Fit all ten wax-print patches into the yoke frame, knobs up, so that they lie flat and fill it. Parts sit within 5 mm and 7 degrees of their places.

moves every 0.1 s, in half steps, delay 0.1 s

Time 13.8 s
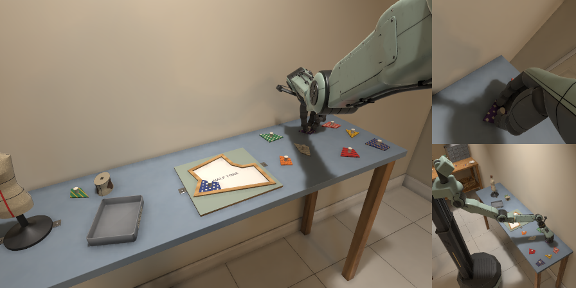C530 R596629504500600499583500555015t520539649i531572650m508574650r487548580e569553400

Rt500505500i500494499m500496500
Rt500504500i500494499m500496500
Rt500504500i500494500m500496500
Rt500500499m500495500
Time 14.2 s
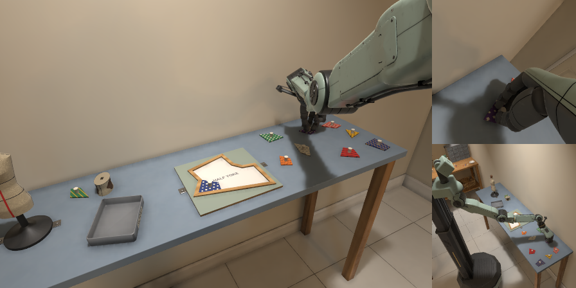C530 R596629504500600500583500555005t519544649i531565650m508570650r487548580e569553399

Rt500502499i499500499m500500499r500500499
R500498500r500500498
R498482500500498500500m500501500r500500497
R496466498502496500500
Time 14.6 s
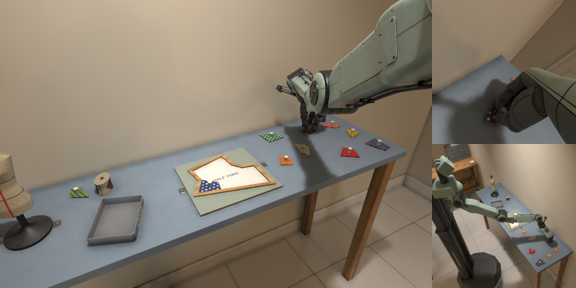C530 R596628504500600500583500556005t519544648i530566649m508570649r487548578e569554399

R489462489500488500500
R482466480500480500500
R478466478500476500500
R472472471500468500500
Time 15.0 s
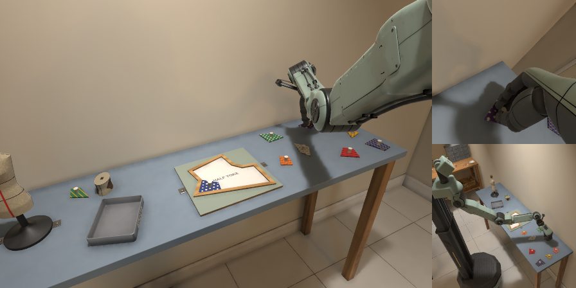C530 R593621501500600500577500564005t519544648i530566649m508570650r487548577e568561393

R463480465498458500500
R458488458498454500500
R450492451500446502500
R443498443500436502500
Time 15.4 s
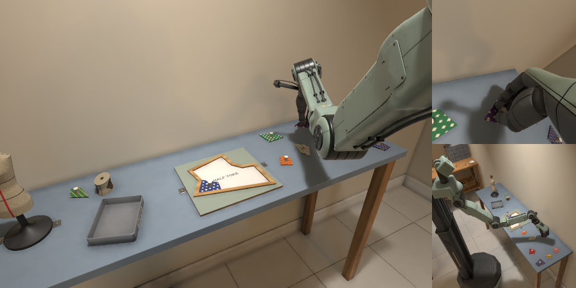C530 R583616491501600500547500588005t519544648i530566649m508570650r487548577e568576378

R437500438500430502500
R437502438498430502500
R437502440498430502500
R437502440498428502500
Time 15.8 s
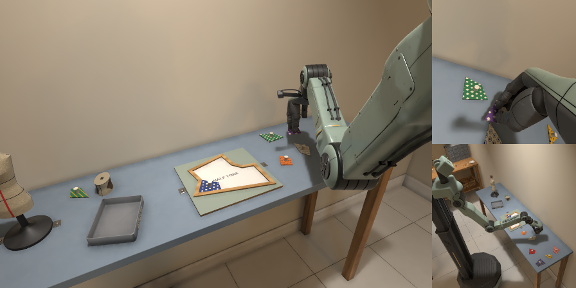C530 R569616477501600500496500600005t519544648i530566649m508570650r487548577e568584365

R437502438500428502500
R437502438500430502500
R435502438498430502500
R435500440496430502500
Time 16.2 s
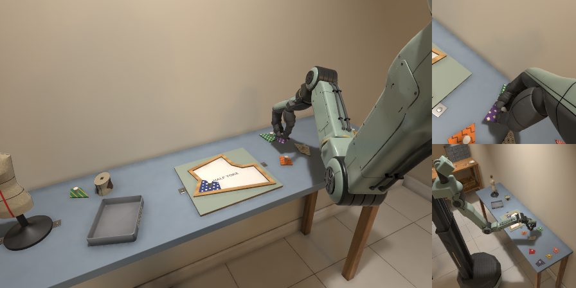C530 R555616464501600501445499584005t519544648i530566649m508570650r487548577e568587359

R435502440496428502500
R437502440498428502500
R437502438498430502500
R435502438498430502500
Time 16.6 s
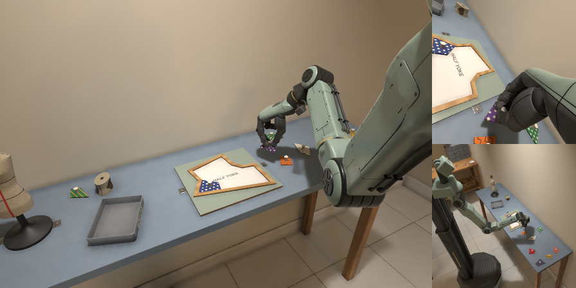C530 R541616450501600501410500544005t519544648i530566649m508570650r487548577e567587360

R437506440496432502500
R441512445496436502500
R452522454498446502500
R463530465498458500500
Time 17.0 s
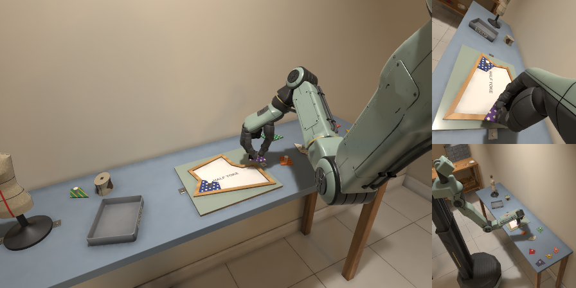C530 R530618439500600501400500502005t519544648i530566649m508570650r487548577e564586361

R476532478496474500500
R489528491498488500500
R496518498
hold
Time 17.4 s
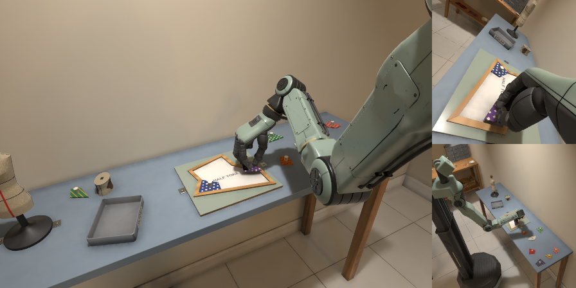C530 R526625435501600500401501485005t519544648i530566649m508570650r487548577e561586361

R500500500
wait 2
R502504500
R502506500
R500508500
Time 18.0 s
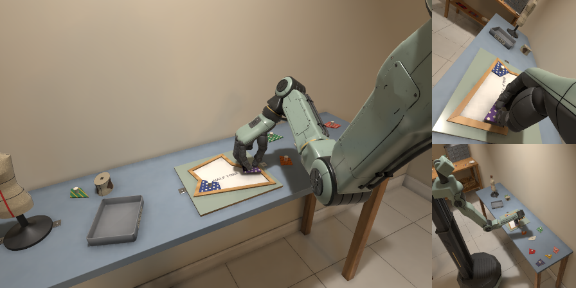C530 R526625435500600500401500485005t519544648i530566649m508570650r487548577e561586361

R500510500t500501500m500499499r500500499
R500508500
R502506502t500499500m500501500r500500501
R502504502i500501500r500500501
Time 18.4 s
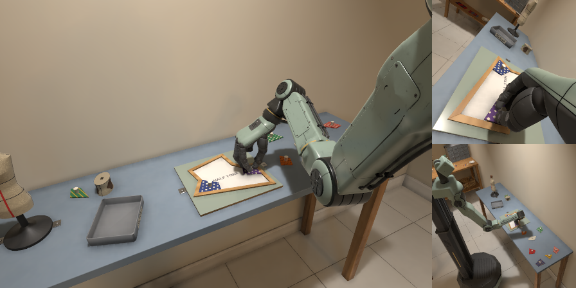C530 R526627435500600500401500485005t519544649i530566649m508570650r487548576e561586361

R502502502t500499500i500502500m500501500
Rt500499500i500502500m500502500
Rt500497500i500503500m500503500
Rt500494500i500506500m500505500
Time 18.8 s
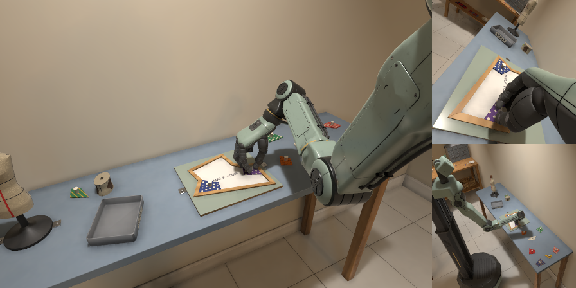C530 R526628435500600500401500485008t519543648i530568649m508572650r487548577e561586361

R500496500i500506500m500503500r500500501
Rm500501500r500500502
Rt500499500
hold
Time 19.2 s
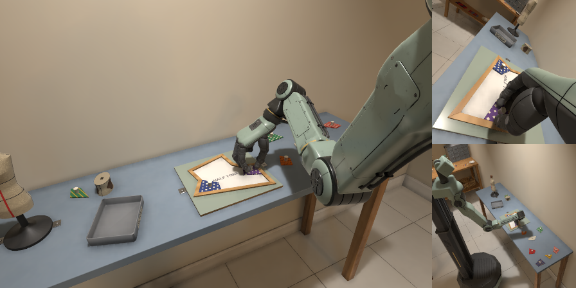C530 R526627435500600500401500485018t519537648i530574649m508575650r487548579e561586361

hold
R500482500500502500500t500498500i500503500m500502500
R502466502500508500500
R507462511500526500500
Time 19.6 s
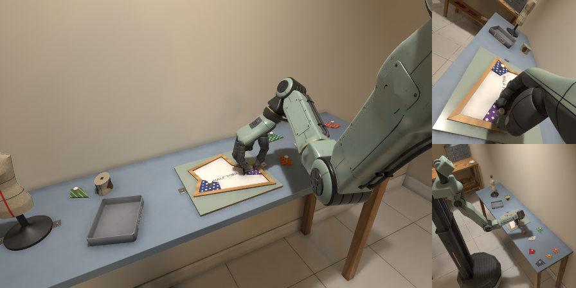C530 R526623436500600500401500488022t519536648i530576649m508576650r487548579e561586361

R514466519500546502500
R524472524500560502500
R534480529500568500500
R547488532500570500500
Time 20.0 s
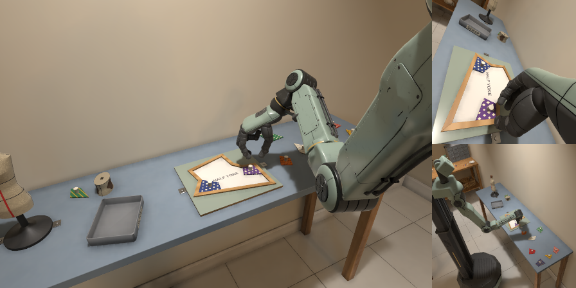C530 R530618440500600500403500524023t519535648i530577649m508577650r487548579e563588358

R565494536500570500500
R587498542500566500500
R605500543500562498500
R615502542502554498500
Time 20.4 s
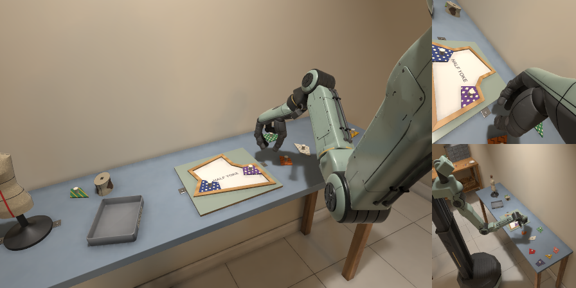C530 R546616449499600499428500569023t519535648i530577649m508577650r487548579e566590352

R619502539502544498500
R619500537500538498500
R619500537500536498500
R619502537500534498500
